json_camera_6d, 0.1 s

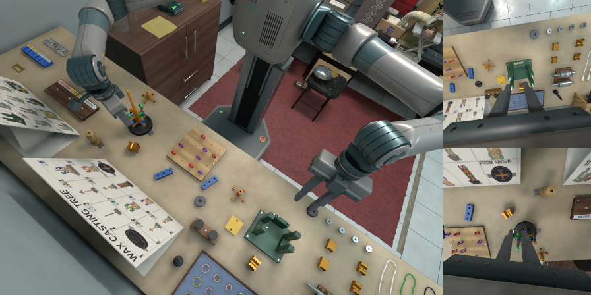R -355 -102 801, -2 38 93, -67 -69 27, 21. L 237 152 609, -27 62 73, 81 57 -18, 35. Base. Camera 1696, 12 -46 -88
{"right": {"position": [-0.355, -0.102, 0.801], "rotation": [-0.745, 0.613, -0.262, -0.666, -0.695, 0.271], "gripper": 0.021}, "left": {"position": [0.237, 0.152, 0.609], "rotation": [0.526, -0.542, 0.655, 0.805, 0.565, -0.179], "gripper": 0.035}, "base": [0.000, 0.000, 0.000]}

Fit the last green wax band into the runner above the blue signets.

{"right": {"position": [-0.402, -0.141, 0.815], "rotation": [-0.954, 0.276, -0.118, -0.300, -0.866, 0.401], "gripper": 0.000}, "left": {"position": [0.237, 0.152, 0.609], "rotation": [0.526, -0.542, 0.655, 0.805, 0.565, -0.179], "gripper": 0.035}, "base": [0.000, 0.000, 0.000]}
